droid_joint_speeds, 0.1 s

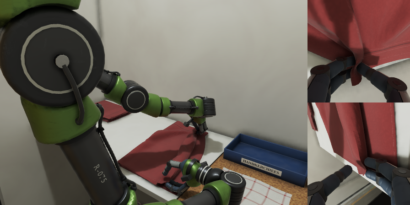R joints -5 9 76 94 -105 88, 440 27 38, -29 76 -58, 18 -55 -82, 21, tips 0 -20 146, 12 18 147, -12 18 147. L joints -6 47 33 -61 -77 -59, 785 283 32, 37 28 -89, -9 96 27, 0, tips 0 5 142, 12 -9 145, -12 -10 146. Torso joints 597. Base. Camera 48 -574 588, 46 82 -34, 87 -49 -1

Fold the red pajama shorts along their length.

[-0.02, -0.01, 0.05, 0.01, 0.02, 0.04, 0.76, 0.000, -0.032, 0.002, 0.000, 0.029, 0.003, 0.000, 0.020, 0.003, 0.00, 0.00, 0.00, 0.00, 0.00, 0.00, 1.00, 0.000, 0.000, 0.000, 0.000, 0.000, 0.000, 0.000, 0.000, 0.000, 0.000, 0.000, 0.000, 0.00]
